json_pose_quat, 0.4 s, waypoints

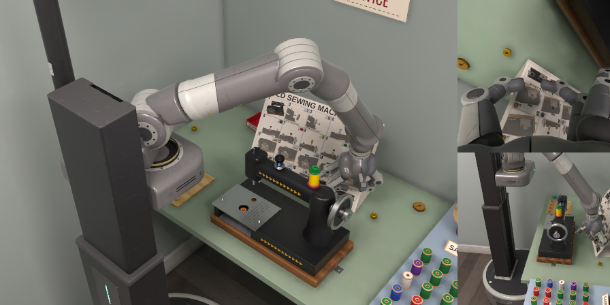R 571 -307 108, 15 11 -98, -64 77 -1, 28, tips 0 -29 157, 30 122 159, 0 23 160, -30 124 157. Base. Camera -663 -941 1321, 57 54 -62, 67 -74 -2
{"arm": {"position": [0.571, -0.307, 0.108], "rotation": [0.089, -0.338, 0.937, 0.024], "gripper": 0.028, "thumb": [0.000, -0.029, 0.157], "index": [0.030, 0.122, 0.159], "middle": [0.000, 0.023, 0.160], "ring": [-0.030, 0.124, 0.157]}, "base": [0.000, 0.000, 0.000]}

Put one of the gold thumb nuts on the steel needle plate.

{"arm": {"position": [0.607, -0.376, 0.046], "rotation": [0.182, -0.308, 0.932, 0.059], "gripper": 0.023, "thumb": [0.000, -0.025, 0.158], "index": [0.030, 0.124, 0.157], "middle": [0.000, 0.022, 0.160], "ring": [-0.030, 0.124, 0.158]}}
